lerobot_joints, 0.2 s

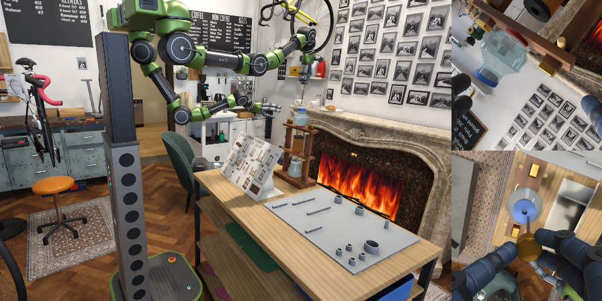R joints 2 77 45 14 -86 162, 831 -220 594, -2 1 -100, -94 -33 2, 15, tips 0 -17 145, 12 16 146, -12 16 146. L joints -29 25 90 -31 -64 -40, 741 -100 406, 79 -56 -25, 38 76 -52, 106, tips 0 62 145, 12 -61 147, -12 -61 147. Torso joints 796. Base. Camera -317 -1230 657, 51 80 -31, 85 -53 2
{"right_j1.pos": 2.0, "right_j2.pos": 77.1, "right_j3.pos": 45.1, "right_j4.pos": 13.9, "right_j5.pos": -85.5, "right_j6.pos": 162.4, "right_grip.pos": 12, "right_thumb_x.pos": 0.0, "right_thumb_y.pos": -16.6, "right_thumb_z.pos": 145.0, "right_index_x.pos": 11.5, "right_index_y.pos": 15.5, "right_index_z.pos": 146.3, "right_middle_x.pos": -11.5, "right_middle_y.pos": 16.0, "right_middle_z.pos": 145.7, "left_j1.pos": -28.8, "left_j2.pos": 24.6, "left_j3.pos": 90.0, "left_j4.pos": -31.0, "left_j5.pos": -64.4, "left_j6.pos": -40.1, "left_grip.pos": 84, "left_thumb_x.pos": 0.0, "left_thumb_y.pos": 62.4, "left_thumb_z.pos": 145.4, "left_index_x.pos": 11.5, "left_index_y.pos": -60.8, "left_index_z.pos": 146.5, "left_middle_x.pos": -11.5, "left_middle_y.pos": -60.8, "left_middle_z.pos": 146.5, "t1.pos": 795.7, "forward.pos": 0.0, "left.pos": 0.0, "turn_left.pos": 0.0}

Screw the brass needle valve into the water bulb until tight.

{"right_j1.pos": 1.7, "right_j2.pos": 75.7, "right_j3.pos": 45.5, "right_j4.pos": 13.7, "right_j5.pos": -83.9, "right_j6.pos": 162.4, "right_grip.pos": 0, "right_thumb_x.pos": 0.0, "right_thumb_y.pos": 0.0, "right_thumb_z.pos": 138.6, "right_index_x.pos": 11.5, "right_index_y.pos": -0.1, "right_index_z.pos": 140.4, "right_middle_x.pos": -11.5, "right_middle_y.pos": 1.3, "right_middle_z.pos": 139.8, "left_j1.pos": -28.9, "left_j2.pos": 24.4, "left_j3.pos": 87.2, "left_j4.pos": -35.2, "left_j5.pos": -54.2, "left_j6.pos": -45.6, "left_grip.pos": 84, "left_thumb_x.pos": 0.0, "left_thumb_y.pos": 62.4, "left_thumb_z.pos": 145.7, "left_index_x.pos": 11.5, "left_index_y.pos": -60.7, "left_index_z.pos": 147.0, "left_middle_x.pos": -11.5, "left_middle_y.pos": -60.7, "left_middle_z.pos": 147.0, "t1.pos": 795.8, "forward.pos": 0.0, "left.pos": 0.0, "turn_left.pos": 0.0}
